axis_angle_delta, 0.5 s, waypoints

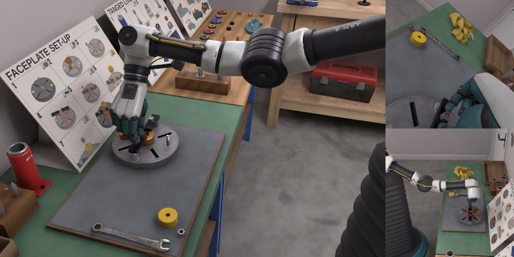R 521 -465 90, 0 0 -100, 44 90 0, 9, tips 15 30 124, 15 64 125, 6 44 74, -10 40 66, -21 39 60. Base. Camera 520 268 633, -15 -80 -58, -98 19 0

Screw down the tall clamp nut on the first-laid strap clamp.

position: 0.0 0.1 -0.1; rotation: -0.03 -0.01 -1.00 13.6; gripper: 0.1; thumb: 0.0 0.6 0.0; index: 0.0 -0.5 0.0; middle: 0.0 0.0 0.0; ring: 0.0 0.0 0.0; little: 0.0 0.0 0.0
base: 0.0 0.0 0.0
